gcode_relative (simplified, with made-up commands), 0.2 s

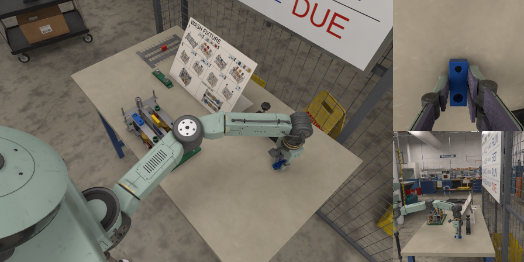R 867 -159 22, 0 0 -100, 27 96 0, 21. Base. Camera 281 -343 958, 37 45 -81, 77 -64 0

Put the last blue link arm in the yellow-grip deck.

G91 G1 X-4.4 Y6.3 Z15.5 A0.0 B0.0 C-0.5 S12.4
